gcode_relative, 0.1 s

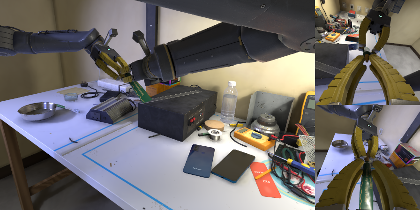R 555 -9 239, 27 90 -34, 96 -25 10, 22. L 556 31 230, -11 -90 -41, -96 -1 29, 8. Camera 61 -547 409, 71 60 -36, 65 -76 2

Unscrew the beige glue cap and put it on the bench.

T1 G91 G1 X0.0 Y0.0 Z0.0 A0.0 B0.0 C0.0 S16.2
T2 G91 G1 X0.0 Y2.3 Z0.9 A0.2 B0.7 C0.4 S0.4
